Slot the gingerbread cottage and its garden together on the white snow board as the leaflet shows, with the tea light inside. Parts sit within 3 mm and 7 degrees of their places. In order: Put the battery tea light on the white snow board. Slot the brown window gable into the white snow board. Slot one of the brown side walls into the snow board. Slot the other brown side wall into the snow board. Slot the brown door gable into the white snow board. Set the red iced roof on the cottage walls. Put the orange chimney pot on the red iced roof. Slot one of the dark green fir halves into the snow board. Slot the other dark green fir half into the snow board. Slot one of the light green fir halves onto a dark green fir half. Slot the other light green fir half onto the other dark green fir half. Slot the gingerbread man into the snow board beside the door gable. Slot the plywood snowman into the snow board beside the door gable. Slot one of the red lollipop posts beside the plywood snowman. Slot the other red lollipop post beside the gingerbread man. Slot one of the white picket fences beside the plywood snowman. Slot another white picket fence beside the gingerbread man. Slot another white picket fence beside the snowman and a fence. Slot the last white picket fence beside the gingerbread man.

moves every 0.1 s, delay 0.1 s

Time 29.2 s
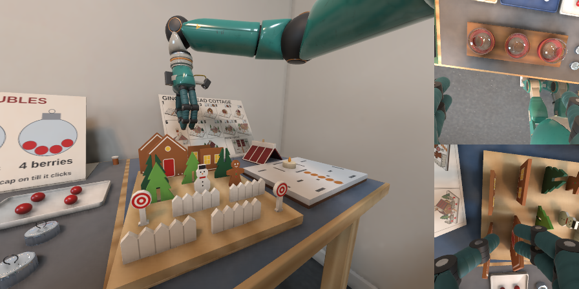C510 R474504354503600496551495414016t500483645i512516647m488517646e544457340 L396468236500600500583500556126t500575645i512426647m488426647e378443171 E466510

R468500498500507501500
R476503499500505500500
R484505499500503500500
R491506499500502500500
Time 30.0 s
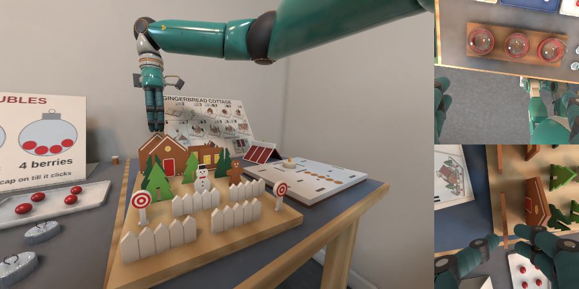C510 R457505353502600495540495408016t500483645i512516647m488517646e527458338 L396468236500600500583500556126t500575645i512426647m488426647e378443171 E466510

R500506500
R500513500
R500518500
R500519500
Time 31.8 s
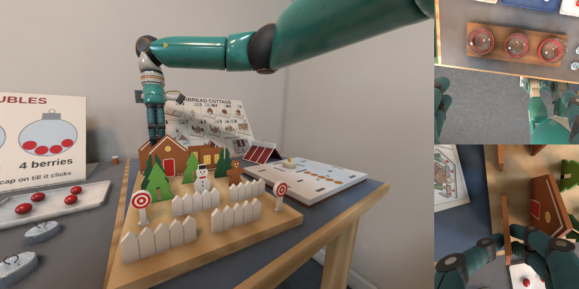C510 R457515353502600495540495408003t500490646i512510647m488510647e528463339 L396468236500600500583500556126t500575645i512426647m488426647e378443171 E466510

Rt500522487i500483491m500484491
Rt500528483i500478489m500478489
R500499500i500479489
R500495500t500526484
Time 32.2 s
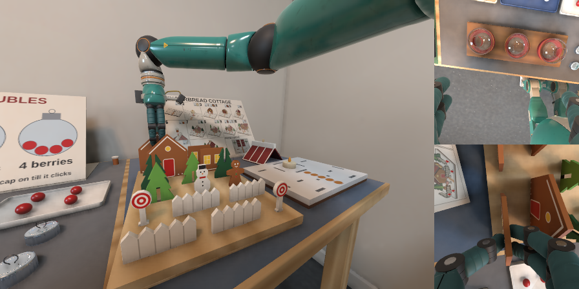C510 R457515353502600495540495408000t500492645i512509646m488509646e528463339 L396468236500600500583500556126t500575645i512426647m488426647e378443171 E466510

R500490500
R500485500m500479489
R501481500
R505475501
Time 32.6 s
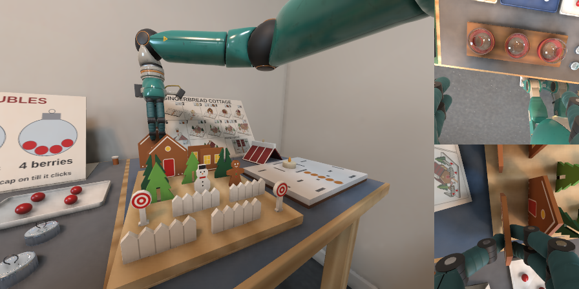C510 R457511353502600495540495408000t500492645i512509646m488509646e528462339 L396468236500600500583500556126t500575645i512426647m488426647e378443171 E466510

R511469502
R522466503
R533468505500499500500
R543475507
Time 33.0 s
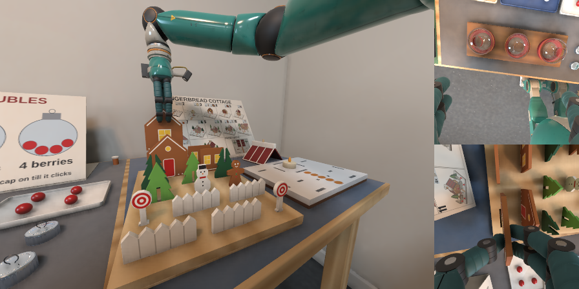C510 R464497354502600495540495408000t500492645i512509646m488509646e532456339 L396468236500600500583500556126t500575645i512426647m488426647e378443171 E466510

R548484508500499500500e544489501
R551492509
R552496509499499499500
R553498509499498499500
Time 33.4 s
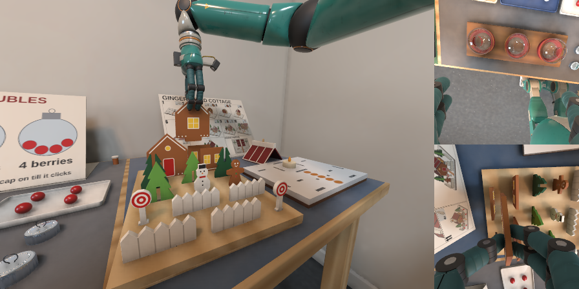C510 R485491357502600496541495409000t500492644i512509646m488509646e551451339 L396468236500600500583500556126t500575645i512426647m488426647e378443171 E466510

R553499509
R552499509499499500500
R552500508499499499500
R552499508500498499500
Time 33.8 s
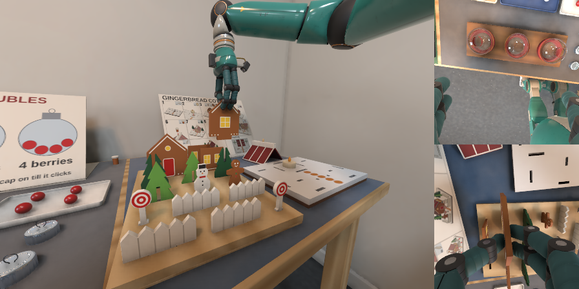C510 R508491361502600495543494410000t500492644i512509646m488509646e571451336 L396468236500600500583500556126t500575645i512426647m488426647e378443171 E466510

R553499509
R553501509499499500500
R552504509499499499500
R550511509500499499500
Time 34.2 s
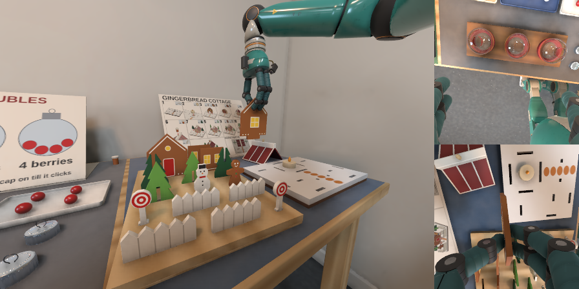C510 R531491364503600494545494411000t500492644i512509646m488509646e587450328 L396468236500600500583500556126t500575645i512426647m488426647e378443171 E466510

R546518508500499499500
R536525506
R524529504500499500500
R513527502
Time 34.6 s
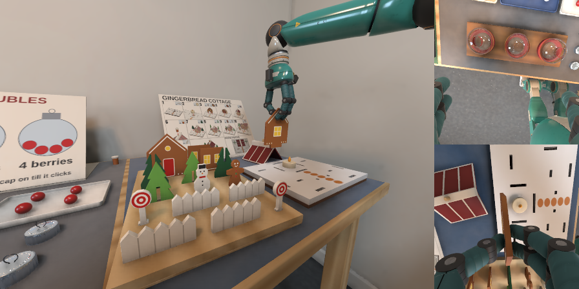C510 R549500367504600494546493412000t500492644i512509646m488509646e599450320 L396468236500600500583500556126t500575645i512426647m488426647e378443171 E466510

R506522501
R501516501
R500512500
hold
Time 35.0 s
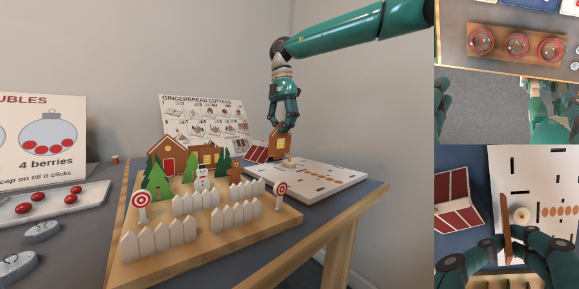C510 R551509368504600494547493412000t500492644i512509646m488509646e601450318 L396468236500600500583500556126t500575645i512426647m488426647e378443171 E466510

R500501500
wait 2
R500501501
R500503501499500499500
R500505500
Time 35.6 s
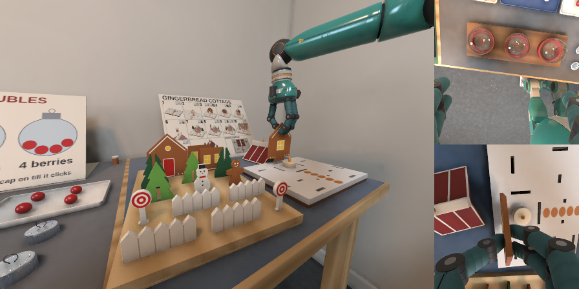C510 R551510368504600494547493412000t500492644i512509646m488509646e601450318 L396468236500600500583500556126t500575645i512426647m488426647e378443171 E466510

R499505500
R499505500
R500505500
hold
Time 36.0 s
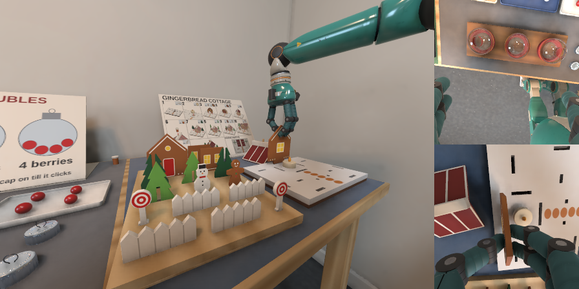C510 R551512368505600493547492412000t500492644i512509646m488509646e600451319 L396468236500600500583500556126t500575645i512426647m488426647e378443171 E466510

R500501500
hold
hold
R500503500
R500505500
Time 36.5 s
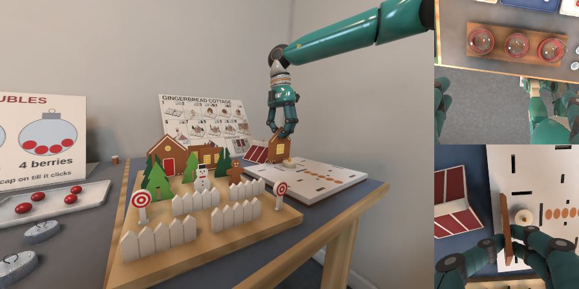C510 R551513368505600493547492412000t500492644i512509646m488509646e600451319 L396468236500600500583500556126t500575645i512426647m488426647e378443171 E466510

R500505500t500525485i500478488
R500504500
hold
R500501500
